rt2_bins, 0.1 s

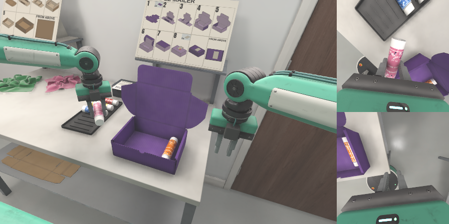R 501 -271 164, 0 -1 -100, -1 -100 1, 24. L 565 199 133, 1 0 -100, 65 -76 0, 33. Base. Camera 108 -194 521, 81 20 -55, 28 -96 7

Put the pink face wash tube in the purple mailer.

0 128 128 128 128 128 128 200 129 106 127 129 128 110 201 128 128 128
